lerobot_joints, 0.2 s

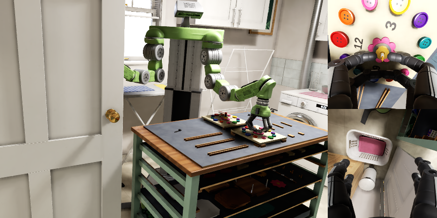R joints 20 -14 93 38 74 -164 -6, 477 -339 79, 0 0 -100, 49 87 0, 126, tips 18 -74 147, 18 74 147, -18 74 147, -18 -74 147. L joints 37 25 39 53 71 -155 -88, 520 505 42, 7 -3 -100, 49 87 0, 17, tips 19 16 131, 18 -17 131, -18 -6 126, -18 6 126. Torso joints 691. Base. Camera 1946 341 522, -94 -22 -27, -25 97 6
{"right_j1.pos": 19.8, "right_j2.pos": -13.5, "right_j3.pos": 93.4, "right_j4.pos": 38.5, "right_j5.pos": 74.3, "right_j6.pos": -163.9, "right_j7.pos": -6.1, "right_grip.pos": 100, "right_thumb_x.pos": 18.4, "right_thumb_y.pos": -73.9, "right_thumb_z.pos": 146.6, "right_index_x.pos": 18.4, "right_index_y.pos": 73.7, "right_index_z.pos": 146.7, "right_middle_x.pos": -18.4, "right_middle_y.pos": 73.7, "right_middle_z.pos": 146.7, "right_ring_x.pos": -18.4, "right_ring_y.pos": -73.8, "right_ring_z.pos": 146.6, "left_j1.pos": 36.9, "left_j2.pos": 25.3, "left_j3.pos": 39.1, "left_j4.pos": 53.2, "left_j5.pos": 70.6, "left_j6.pos": -155.3, "left_j7.pos": -88.2, "left_grip.pos": 14, "left_thumb_x.pos": 18.6, "left_thumb_y.pos": 15.9, "left_thumb_z.pos": 130.6, "left_index_x.pos": 18.4, "left_index_y.pos": -17.4, "left_index_z.pos": 131.1, "left_middle_x.pos": -18.4, "left_middle_y.pos": -6.4, "left_middle_z.pos": 125.6, "left_ring_x.pos": -18.4, "left_ring_y.pos": 6.5, "left_ring_z.pos": 125.8, "t1.pos": 690.6, "forward.pos": 0.0, "left.pos": 0.0, "turn_left.pos": 0.0}

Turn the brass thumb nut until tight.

{"right_j1.pos": 19.7, "right_j2.pos": -13.6, "right_j3.pos": 93.5, "right_j4.pos": 38.4, "right_j5.pos": 74.3, "right_j6.pos": -163.9, "right_j7.pos": -6.0, "right_grip.pos": 100, "right_thumb_x.pos": 18.4, "right_thumb_y.pos": -73.8, "right_thumb_z.pos": 146.7, "right_index_x.pos": 18.4, "right_index_y.pos": 73.6, "right_index_z.pos": 146.7, "right_middle_x.pos": -18.4, "right_middle_y.pos": 73.6, "right_middle_z.pos": 146.7, "right_ring_x.pos": -18.4, "right_ring_y.pos": -73.7, "right_ring_z.pos": 146.6, "left_j1.pos": 36.9, "left_j2.pos": 25.3, "left_j3.pos": 38.7, "left_j4.pos": 53.6, "left_j5.pos": 71.9, "left_j6.pos": -156.9, "left_j7.pos": -93.5, "left_grip.pos": 2, "left_thumb_x.pos": 18.5, "left_thumb_y.pos": 3.6, "left_thumb_z.pos": 123.1, "left_index_x.pos": 18.4, "left_index_y.pos": 5.0, "left_index_z.pos": 116.8, "left_middle_x.pos": -18.4, "left_middle_y.pos": 2.1, "left_middle_z.pos": 120.5, "left_ring_x.pos": -18.4, "left_ring_y.pos": -2.2, "left_ring_z.pos": 120.7, "t1.pos": 690.5, "forward.pos": 0.0, "left.pos": 0.0, "turn_left.pos": 0.0}
